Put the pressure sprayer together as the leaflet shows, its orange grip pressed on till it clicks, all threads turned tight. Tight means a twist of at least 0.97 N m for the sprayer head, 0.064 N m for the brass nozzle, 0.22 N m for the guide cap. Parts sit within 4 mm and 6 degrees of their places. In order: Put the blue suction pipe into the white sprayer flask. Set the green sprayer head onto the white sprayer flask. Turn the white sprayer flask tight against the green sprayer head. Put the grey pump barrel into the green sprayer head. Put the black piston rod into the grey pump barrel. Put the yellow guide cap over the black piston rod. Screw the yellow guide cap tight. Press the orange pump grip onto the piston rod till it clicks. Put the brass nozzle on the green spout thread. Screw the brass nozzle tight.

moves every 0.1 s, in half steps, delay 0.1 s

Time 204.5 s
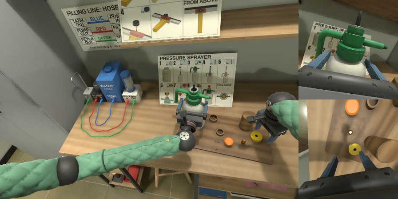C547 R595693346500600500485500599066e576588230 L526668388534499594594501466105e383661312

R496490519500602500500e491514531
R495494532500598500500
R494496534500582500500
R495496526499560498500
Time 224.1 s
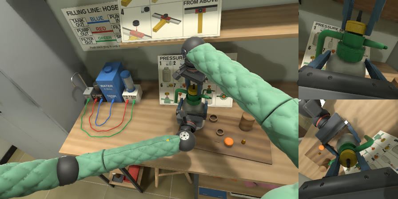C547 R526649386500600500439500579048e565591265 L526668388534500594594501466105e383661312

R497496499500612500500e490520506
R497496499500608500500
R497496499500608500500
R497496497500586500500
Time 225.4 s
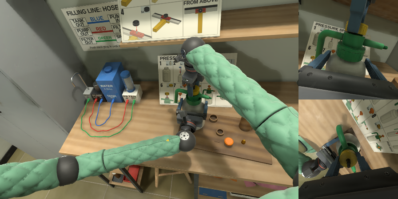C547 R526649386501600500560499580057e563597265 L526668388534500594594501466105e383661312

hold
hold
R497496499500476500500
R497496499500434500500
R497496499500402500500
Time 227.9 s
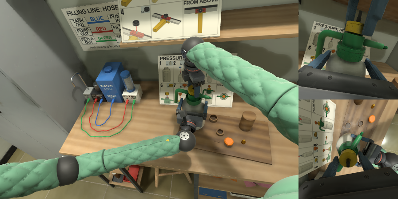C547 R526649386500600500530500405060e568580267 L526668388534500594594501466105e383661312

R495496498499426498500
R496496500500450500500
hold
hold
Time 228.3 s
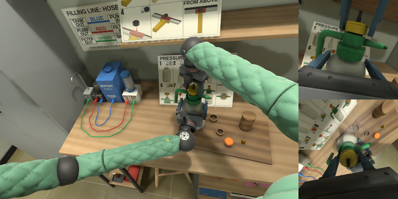C547 R526649386501600500571499430060e568579268 L526668388534500594594501466105e383662312

R497496497500500500500
R497496497500500500480
R497496499
hold
hold
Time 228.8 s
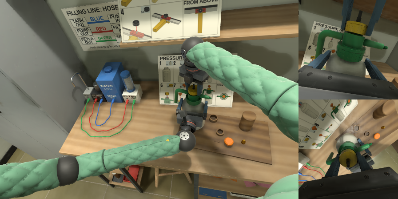C547 R526649386501600500571499430048e568579268 L526668388534500594594501466105e383662312

hold
hold
R497496499500524500500e495504508
R497496499500568500500
R497496499500602500500e493512509
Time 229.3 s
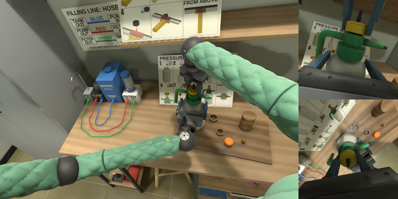C547 R526649386501600500562499422048e568578268 L526668388534500594594501466105e383662312

R497496499500612500500
R497496499500612500500
R497496499500612500500
R497496499500616500500e492516507
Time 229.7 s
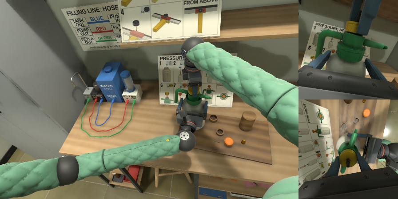C547 R526649386500600500486500401048e567581267 L526668388534500594594501466105e383661312

R497496499500614500500
R497496499500614500500
R497496499500612500500
R497496499500612500500e492518507
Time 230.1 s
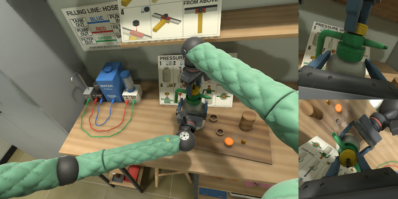C547 R526650386500600500417500444048e567584267 L526668388534500594594501466105e383661312

R497496499500612500500
R497496499500616500500
R497496497500616500500e491520505
R497496497500616500500
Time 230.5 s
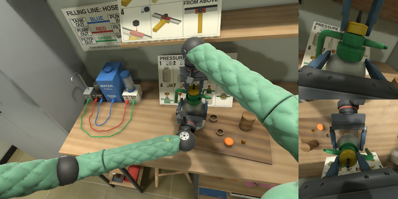C547 R526650386500600500403500522048e566587266 L526668388534500594594501466105e383661312

R497496499500612500500
R496496500500614500500e490522506
R497496499500616500500
R497496497500614500500
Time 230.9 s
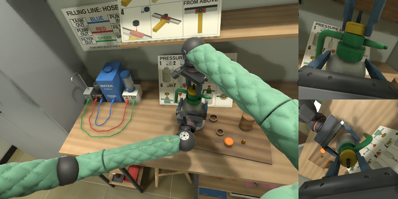C547 R526650386500600500450500587048e565591266 L526668388534500594594501466105e383661312

R497496497500614500500e490522506
R496496500502616499500
R496498500502616499500
R497498499502606499500
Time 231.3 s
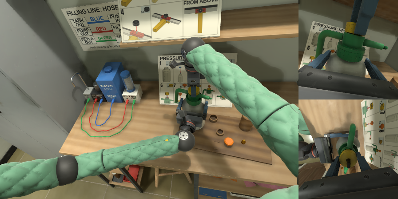C547 R526650386501600500528500596049e564595265 L526667388535500594594501465105e382662313

R497498499500584500500e488518509
R497498499500556500500
R497498499500526500500
hold
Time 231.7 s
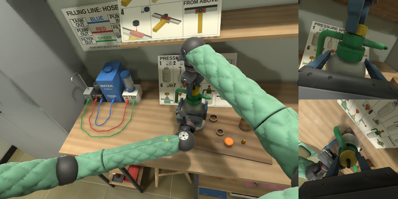C547 R526650386501600500571499570048e563598265 L526667388535500594594500465105e382661313

hold
R496498500500504500516
hold
hold
hold
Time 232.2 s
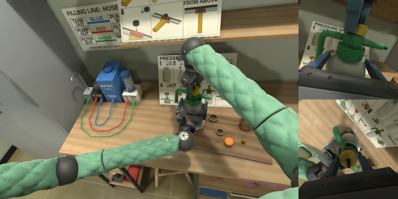C547 R526650386501600500572499570063e563598265 L526667388535500594594500465105e382661313

R497492499
R497468499
R500444496502496499500
R509442484504484500500
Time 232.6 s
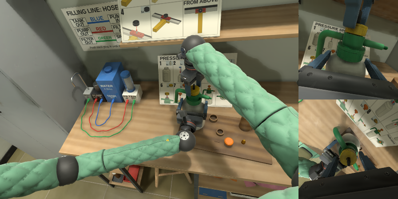C547 R526646386500600500572499569064e563598265 L526667388534500594594500466105e383661312

R521460466506466500500
R539494444510444498500e532480434
R552518429515424499500e539480406
R561532419516414496500e538480391
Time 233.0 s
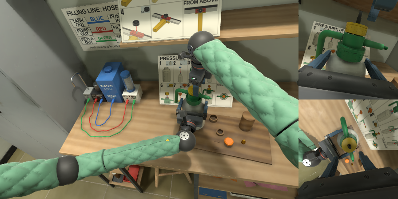C547 R532641378500600506548494587064e568593256 L526667388534500594594500466105e383661312

R565536413519408493494e534478382
R560542417520406490500e526476385
R556546423520406486500e519476394
R552554429521406483500e513478405
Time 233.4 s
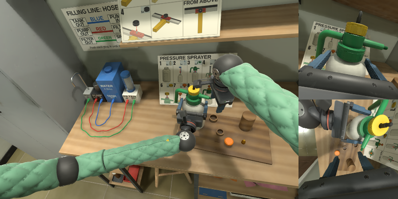C547 R546650361497598519483481597058e576587231 L526667388534500594594500466105e383661312

R547562437521408481500e509480417
R541568446521408477500
R535576452522410474500
R529588459523410470500
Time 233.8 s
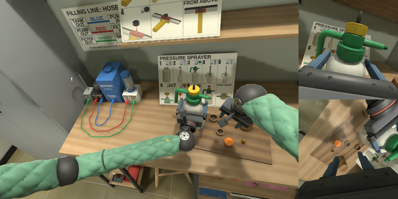C547 R556664348495595531424476560058e579581212 L526667388534500594594500466105e383661312

R524594467524412467500
R519600476524416467500
R511596485522424468500
R504580499517448476500e493532520
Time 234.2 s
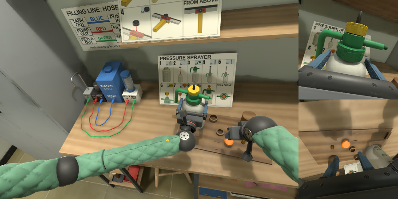C547 R561684342492590543400491501058e578582204 L526667388534500594594500466105e383661312

R499564509509472486500
R497530510504490494500
R494512502
hold
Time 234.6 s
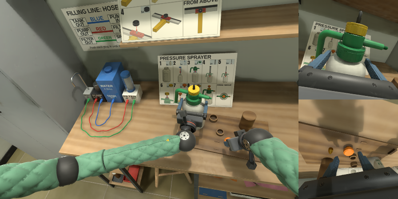C547 R562696343491588547402500481058e577587206 L526667388534500594594500466105e383661312

hold
hold
R495514510499500498500
R493530520
R490540523
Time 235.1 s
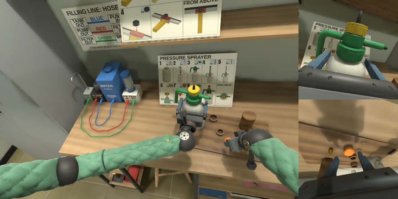C547 R562697344492588546402501481058e576589207 L526667388534499594594500466105e383661312

R490540523
R492534518
R494524513
R498510505
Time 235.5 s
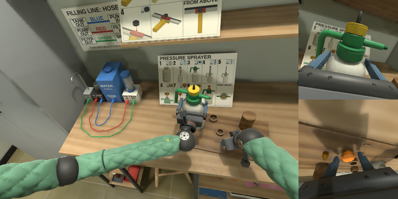C547 R560706349492588546402500481058e574595213 L526667388534500594594500466105e383661312

hold
hold
hold
R497496499500500500469
hold
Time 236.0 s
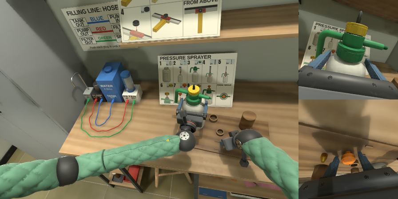C547 R560708350492588546402501481058e574597214 L526667388534500594594500466105e383661312

hold
hold
hold
hold
R496470500
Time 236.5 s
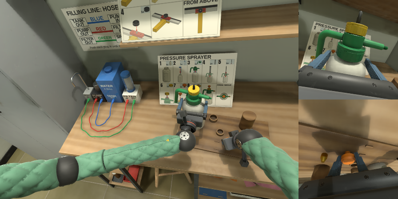C547 R560708350492588546402501481039e574597214 L526667388534500594594500466105e383661312

R494440500
R491406505
R487390509
R484376515e513458499
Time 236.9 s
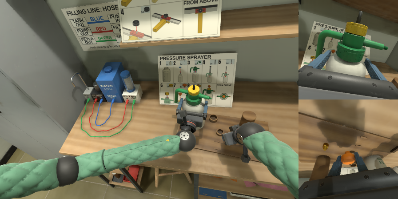C547 R560694351492588546402501482039e575592212 L526667388534500594594500466105e383661312

R479376517
R473376525
R464378535
R456386547
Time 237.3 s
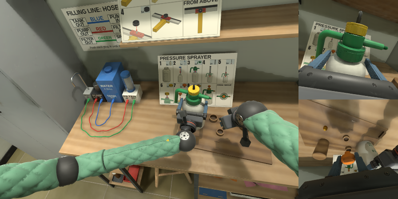C547 R555669356492588546402501482039e578583210 L526667388534499594594500466105e383661312

R446398555
R437404565499500498500e498506567
R431414571e494510584
R425422578e489516594
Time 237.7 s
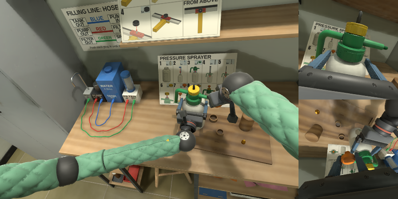C547 R544648368493588546402501482039e578582219 L526667388534500594594500466105e383661312

R425432578500498500500
R433442571
R445454558
R461472538
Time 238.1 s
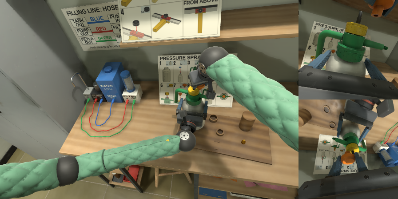C547 R530636383492589546402501481039e576585237 L526667388534500594594500466105e383661312

R477492519
R488498507
R494498502
hold
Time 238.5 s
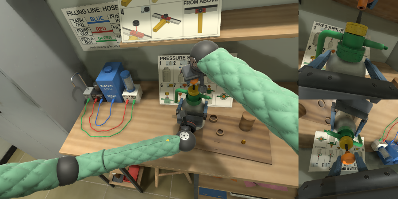C547 R526634388492588546402501481039e574586244 L526667388534499594594500466105e383661312

hold
hold
R497502497
R497506497501500502500
R497508499
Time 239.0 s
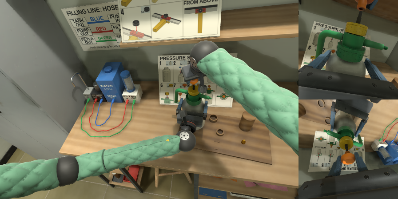C547 R526635388492588546402501481039e574586244 L526667388534499594594500466105e383661312

R497506499
R497504499
hold
hold
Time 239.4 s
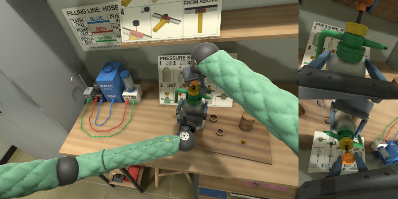C547 R526636388491588547402500481039e574587244 L526667388534499594594500466105e383661312

R497498499
R497494499
R497492499
hold
hold
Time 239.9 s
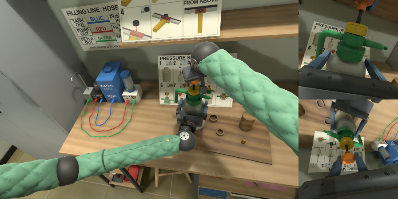C547 R526635388491588546402500481039e574587244 L526667388534500594594500466105e383661312

R495494498
hold
hold
hold
R497502499
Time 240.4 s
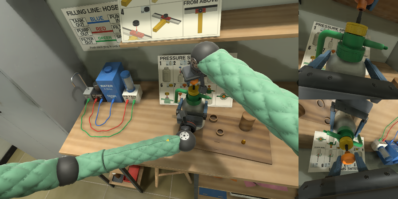C547 R526635388491588546402500481039e574587244 L526667388534500594594500466105e383661312

R497508497
hold
hold
R497502499
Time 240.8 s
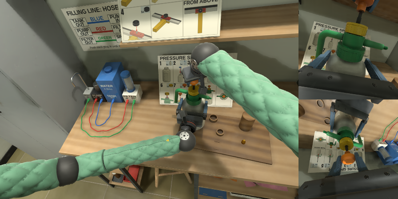C547 R526636388491588547402500481039e574587243 L526667388534499594594500466105e383661312

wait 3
R497500497
hold
hold
R499500498
hold
hold
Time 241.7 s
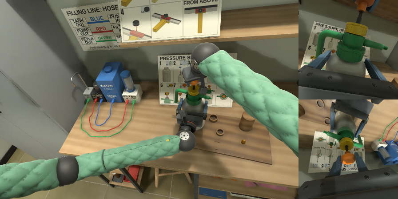C547 R526636388491588547402500481039e574587243 L526667388534500594594500466105e383661312

R498500501
R496500501
hold
R495500498
hold
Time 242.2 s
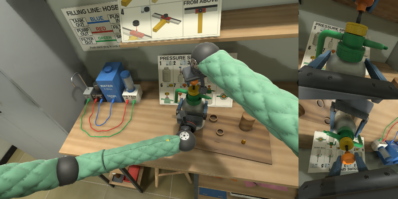C547 R526636388491588546402500481039e574587244 L526667388534500594594500466105e383661312

R494500496
R496500495
R499500496
hold
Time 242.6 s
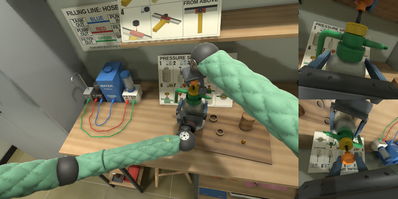C547 R526636387491588547402500481039e574587243 L526667388534499594594500466105e383661312

R499500498
R500500500
hold
R498500501
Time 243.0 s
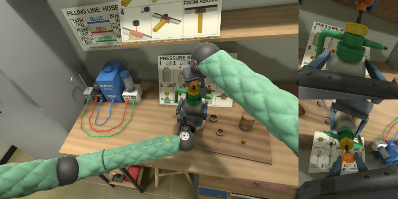C547 R526636388491588547402500481039e574587243 L526667388534500594594500466105e383661312

hold
R495502498
hold
hold
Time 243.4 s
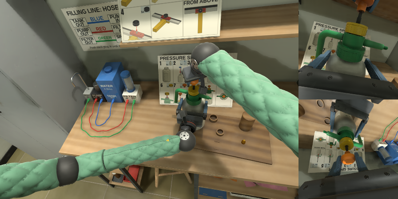C547 R526636388491588547402500481039e574587243 L526667388534499594594500466105e383661312

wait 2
R497500499
R497500497
R499500496
hold
R499500498
R498496501
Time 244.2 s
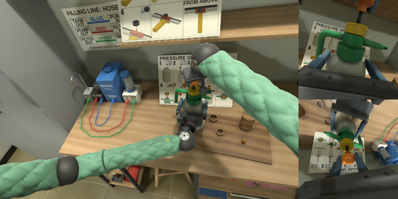C547 R526636387491588546402500481039e574587243 L526667388534500594594500466105e383661312

R497496503
R494496502
R494496500
R493496498
